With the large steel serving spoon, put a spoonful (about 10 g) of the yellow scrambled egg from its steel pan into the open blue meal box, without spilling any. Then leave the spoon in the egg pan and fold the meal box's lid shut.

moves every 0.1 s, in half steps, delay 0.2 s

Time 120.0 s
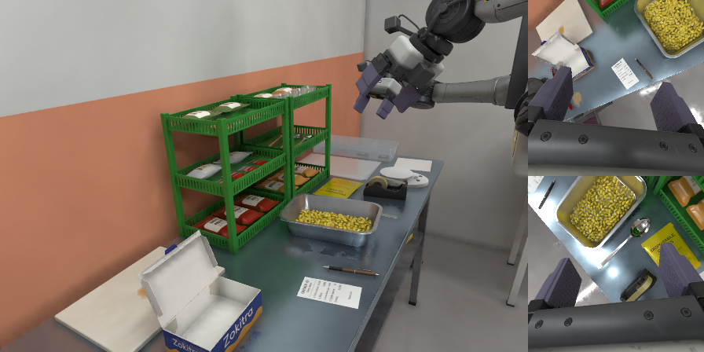C521 R581557529448582475455498590094e652555598 L559528431447576536584541536094e639478356

hold
B500500495
B500500482
B500500465
B500500450
B500500440
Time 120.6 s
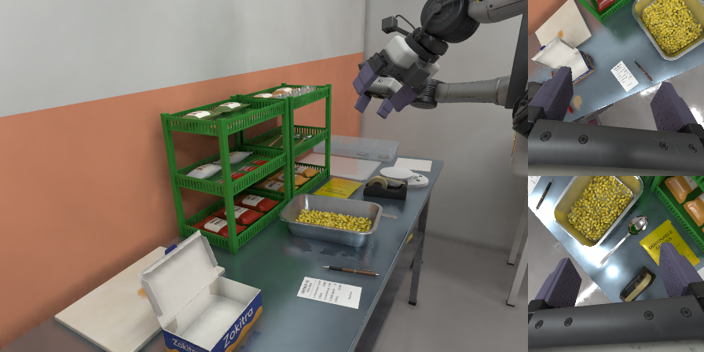C521 R585557534446582478460498592094e659555599 L557528438449576539586541531094e633478359

B500500435
B500500434
B500500439
B500500449
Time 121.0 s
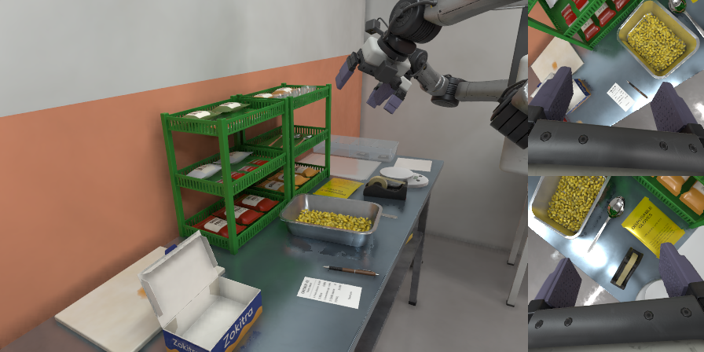C521 R597557550444582487476498597094e677555601 L554528459456577547590541516094e618478367

B500500464
B500500480
hold
hold
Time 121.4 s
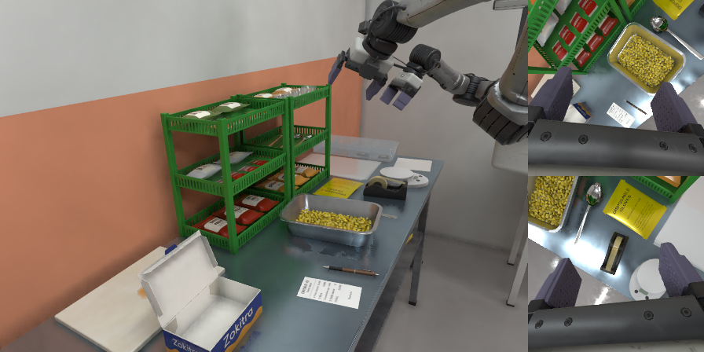C521 R610557562442582495490498599094e700555601 L554528478463577553591541504094e602478380

hold
hold
hold
hold
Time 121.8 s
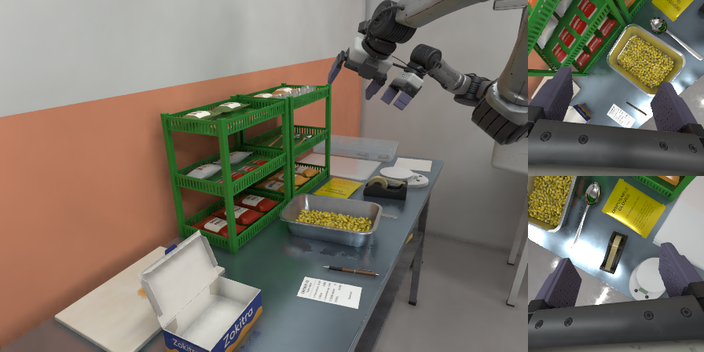C521 R610557561442582495490498599094e699555601 L554528478463576553591541504094e602478380

L499502498
L495508495
L492514492499502498500e485520488
L489520487499504496500e474532481
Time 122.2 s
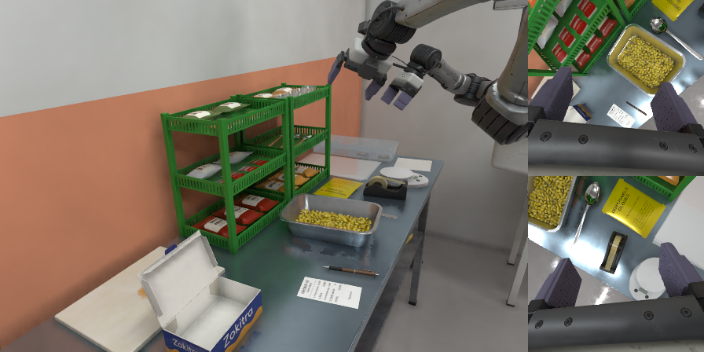C521 R610557561442582495490498599094e700555601 L554529478463576553591541504094e602478379

L487526486499506496500e470536478
L485532486497506495500e468540480
L485542486497508495500e462550480
L487548486495510495500e458558479
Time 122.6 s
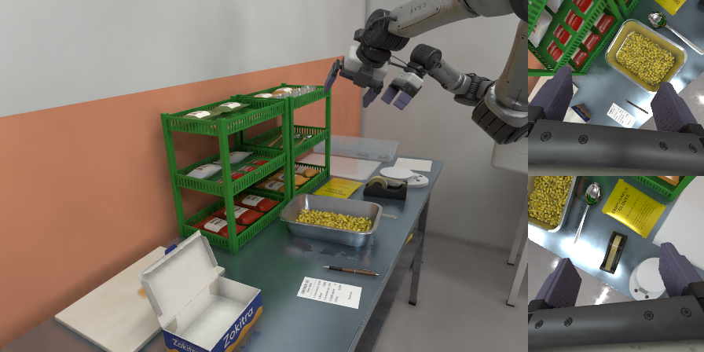C521 R610557561442582495490498599094e700555601 L551535474468578553592538499094e595486375

L488556491496512493500e453564482
L489564495494516492500e446572486
L493570502493518494500e442576494
L498576510491522494500e436582500
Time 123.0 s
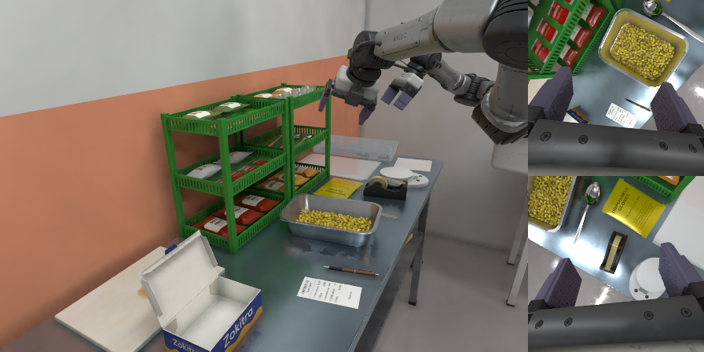C521 R610557561442582495490498599094e700555601 L548547472477581553594533489094e585500371

L504580516491526494500e436586509
L510584525491530496500e433588522
L518584534488534497500e430590532
L525582541486536499500e429588544
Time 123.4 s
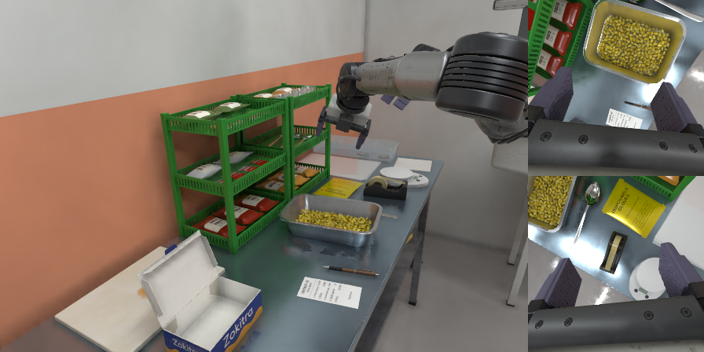C521 R610557561442582495490498599094e700555601 L548562475489585552592529472094e575514372

L531580547485540500500e431578559
L538578553487544503500e434574566
L542574556486546505500
L545566557485548509500
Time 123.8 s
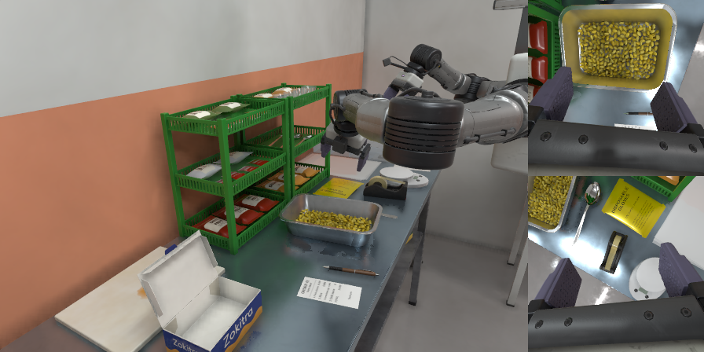C521 R610557561442582495490498599094e700555601 L554580484504590544579524444094e560533381

L549560558484550513500e445554595
L550554556486550515500e453540604
L546544553485550519500e459528605
L545542549484550521500e465526605
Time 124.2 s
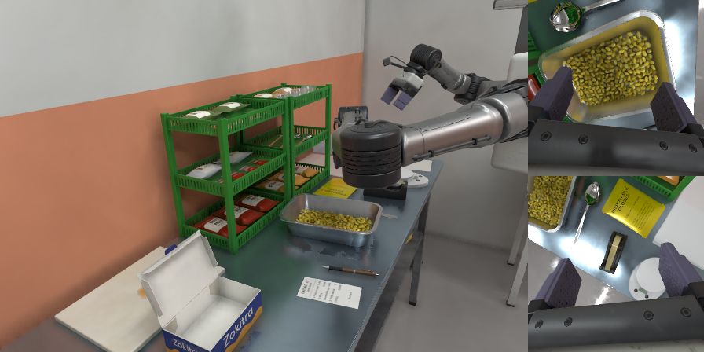C521 R610557562442582496490498599094e700555601 L566596499511595529547521414094e544549405

L542534546486550521500e474512605
L539530541486548523500e480502604
L534524535485546525500e485498599
L529518532487542526500e491492593
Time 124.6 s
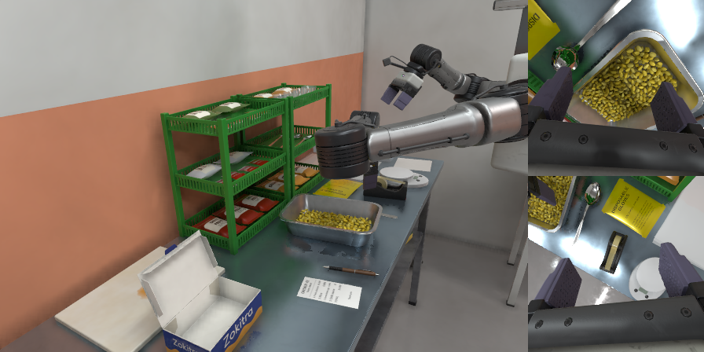C521 R610557561442582496490498599094e700555601 L575604509502599515508515401094e538552428

L525514531489540526500e496492588
L520510528490536524500e500486581
L515508522490532522500e503486569
L512506519490528522500e505484563
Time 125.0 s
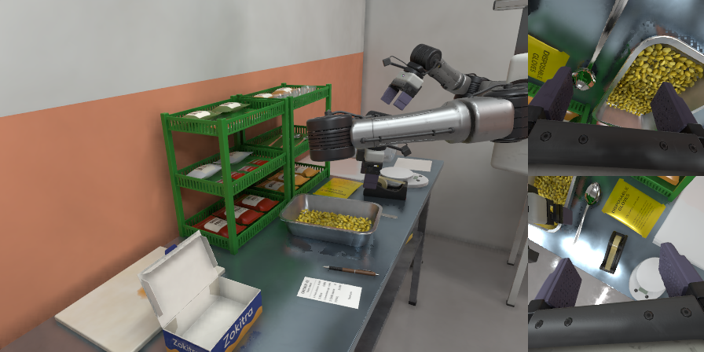C521 R610557561442582495490498599094e700555601 L580607515488599508479506402094e537551443

L508504517493524521500e507484555
L507502514494520517500e507486545
L506500510495516513500e506488534
L502500507496512509500e506488526
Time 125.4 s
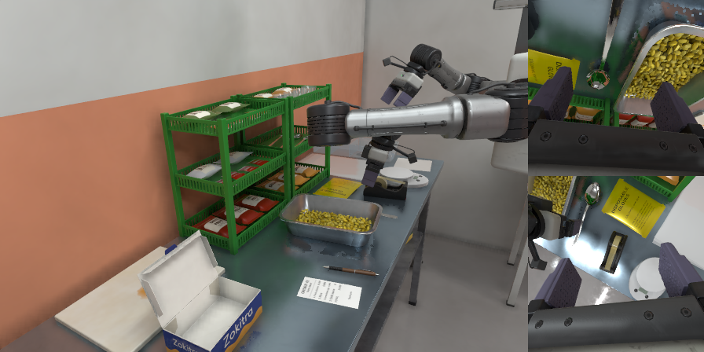C521 R610557562442582496490498599094e700555601 L583608519473596506458494409094e539547460

L501500504499508506500
hold
L501500502
hold
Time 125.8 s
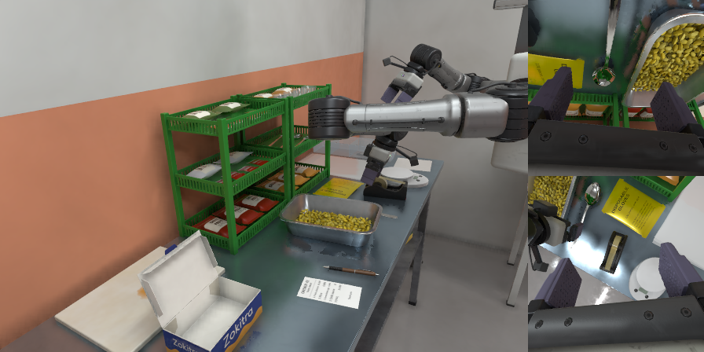C521 R610557562442582496490498599094e700555601 L583608520468595506453490412094e539545463

L500500500
hold
L498506500500500500460
L493516502500500500460
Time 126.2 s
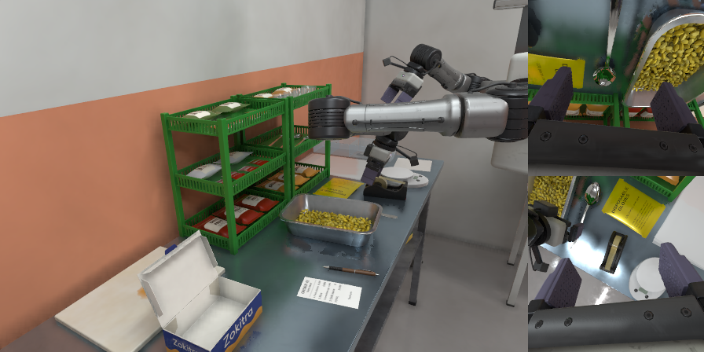C521 R610557561442582495490498599094e700555601 L583608520468595506453490412094e539545464

L490524506500500500460
L488528505
L488530507500500500460
L488530505500500500460
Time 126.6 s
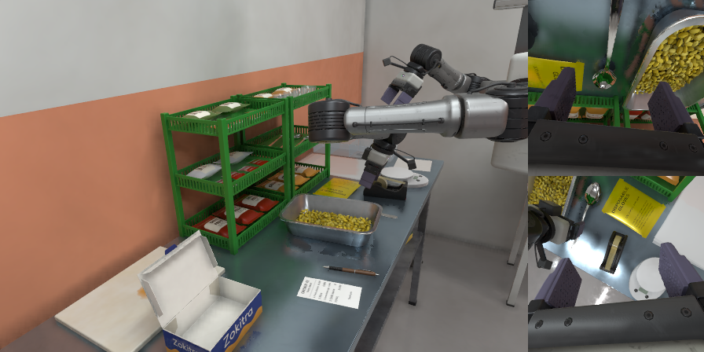C521 R610557561442582495490498599094e700555601 L581613521468595506453490412078e540548463

L488530507
L488532507
L485540509e503516505
L483550510e503520505
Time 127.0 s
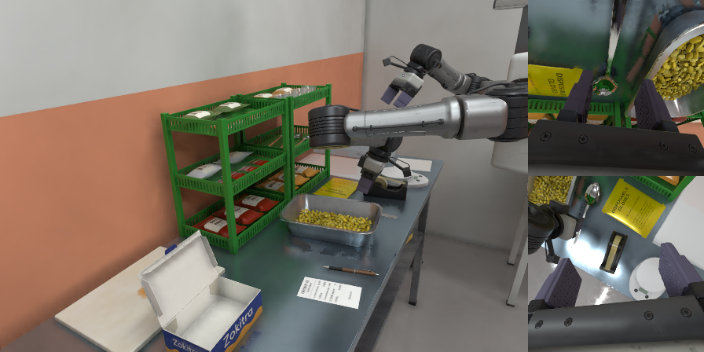C521 R610557561442582495490498599094e700555601 L579619523468595506453490412046e540550463

L481550510e503522503
L486542507e503518503
L493536504
L495532503
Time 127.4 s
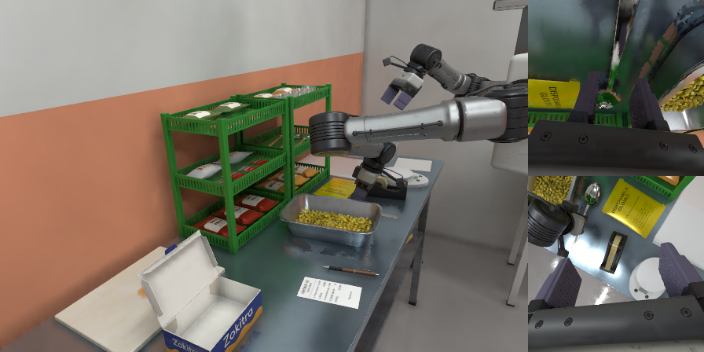C521 R610557561442582495490498599094e700555601 L575630525468595506453490412038e541556464

L495528503
L496524501
L498518501
hold
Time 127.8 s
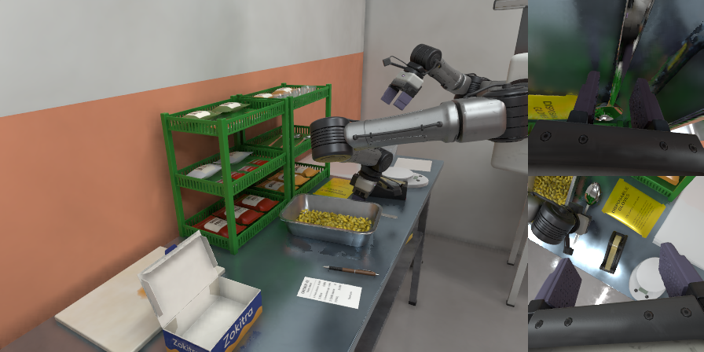C521 R610557561442582495490498599094e700555601 L574636525468595506453490412038e541559465

L498506500
hold
hold
L500500500509500496462
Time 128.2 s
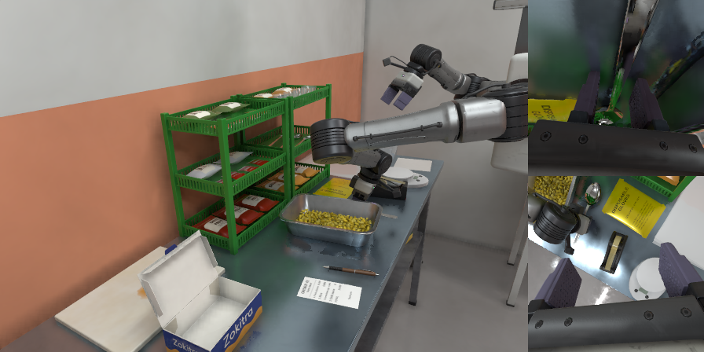C521 R610557561442582495490498599094e700555601 L574637525469595506453490412037e541559465

L500494500517500492500
L500494500514500493500
hold
hold
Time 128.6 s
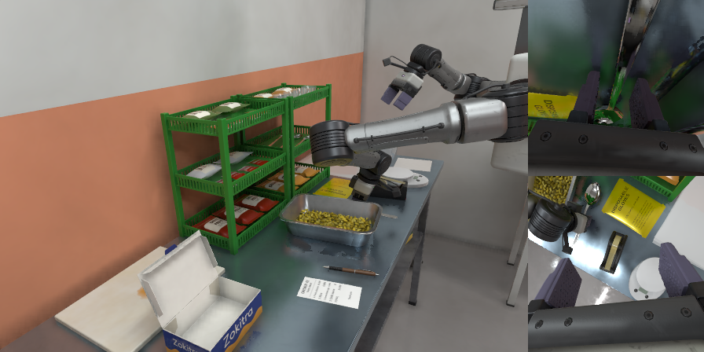C521 R610557561442582495490498599094e700555601 L574636525472595513453499412034e540560461

hold
hold
hold
L500500500
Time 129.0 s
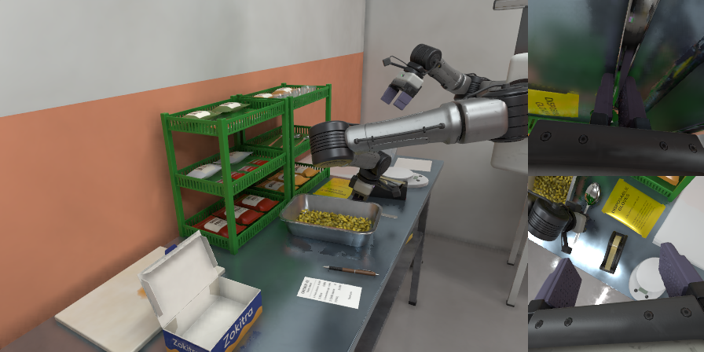C521 R610557562442582495490498599094e700555601 L574636526473595515453500412010e540560459

L500498500
L500486500
L500468500
L498446500e493466494
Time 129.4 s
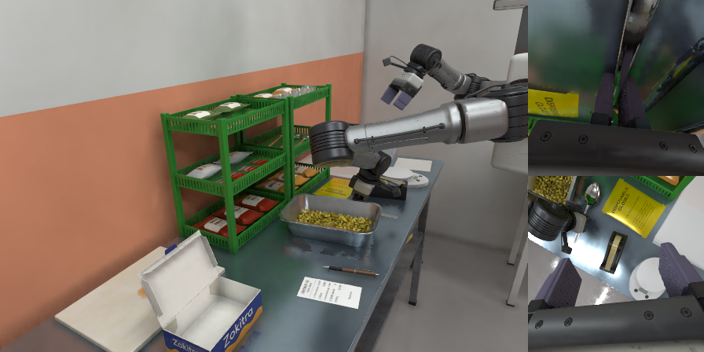C521 R610557561442582495490498599094e700555601 L574635525473595515453500412010e540559459

L499428498e492454492
L501426488497500495500
L505432472495498488500
L509442449490496481500
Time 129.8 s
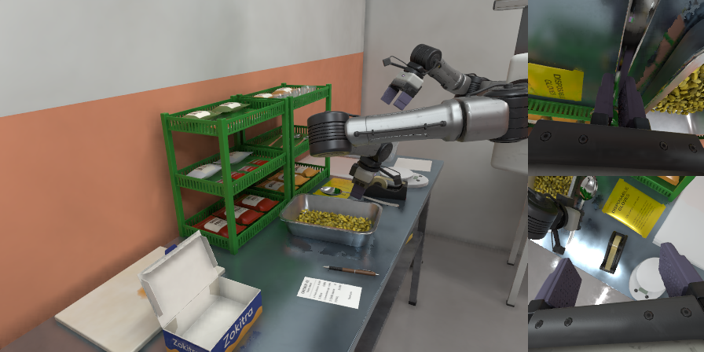C521 R610557561442582495490498599094e700555601 L574623525473595515453500412010e539553458

L512450427488496474500
L515458415487496468500
L516464413486496466500
L513468415486496466500
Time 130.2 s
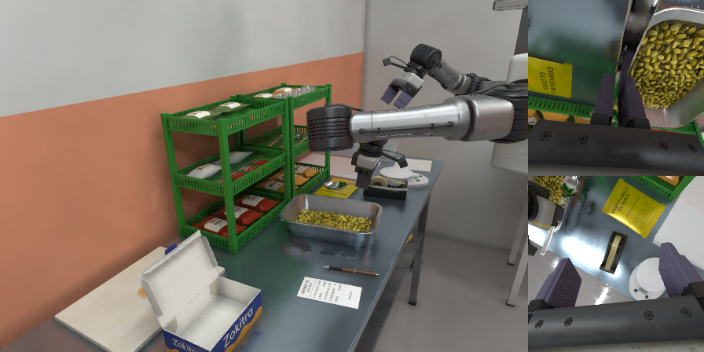C521 R610557561442582495490498599094e700555601 L576610510492600506455502410010e537546440

L510472420486496467500e511484414
L499484432484496467500
L488496448484498467500
L479506462484498467500
